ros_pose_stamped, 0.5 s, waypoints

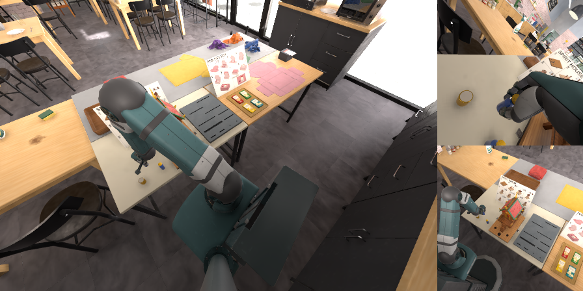R 543 111 94, 1 0 -100, 98 19 1, 17, tips 16 31 125, 22 63 126, 4 63 125. Base. Head -51 58. Camera -16 120 864, 34 -41 -85, -77 -63 0
pose: {position: {x: 0.5435, y: 0.1110, z: 0.0944}, orientation: {x: 0.636, y: 0.771, z: 0.006, w: 0.003}}
gripper: {position: 0.0171}
thumb: {thumb_x: 0.0160, thumb_y: 0.0310, thumb_z: 0.1247}
index: {index_x: 0.0218, index_y: 0.0631, index_z: 0.1256}
middle: {middle_x: 0.0039, middle_y: 0.0631, middle_z: 0.1251}
base: {forward: 0.0000, left: 0.0000, turn_left: 0.000}
head: {pan: -0.886, tilt: 1.012}

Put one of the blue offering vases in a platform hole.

pose: {position: {x: 0.4828, y: -0.0762, z: 0.1202}, orientation: {x: 0.779, y: 0.627, z: 0.009, w: 0.006}}
gripper: {position: 0.0021}
thumb: {thumb_x: 0.0181, thumb_y: 0.0472, thumb_z: 0.1201}
index: {index_x: 0.0209, index_y: 0.0523, index_z: 0.1223}
middle: {middle_x: 0.0042, middle_y: 0.0575, middle_z: 0.1230}
base: {forward: -0.0002, left: 0.0000, turn_left: 0.000}
head: {pan: -0.885, tilt: 1.012}
